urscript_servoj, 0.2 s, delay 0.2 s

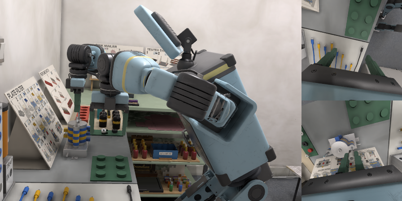R joints 132 1 -80 64 -85 103 -115, 556 32 193, 0 0 -100, 0 100 0, 17. L joints 150 58 -101 117 -71 95 -32, 441 273 186, 0 0 -100, -100 1 0, 88. Torso joints 334. Base. Camera 467 1206 484, -16 -97 -20, -99 14 9
servoj([2.3046, 0.0112, -1.4011, 1.1231, -1.4843, 1.7986, -2.0075]) # right
rq_move(216) # right
servoj([2.6196, 1.0104, -1.7556, 2.0416, -1.2386, 1.6635, -0.5551]) # left
rq_move(50) # left
set_torso([0.334])
set_base([0.000, 0.000, 0.0000])

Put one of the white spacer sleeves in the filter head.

servoj([2.2706, 0.0220, -1.4175, 1.1544, -1.5034, 1.7690, -1.9928]) # right
rq_move(234) # right
servoj([2.6195, 1.0095, -1.7558, 2.0412, -1.2384, 1.6638, -0.5545]) # left
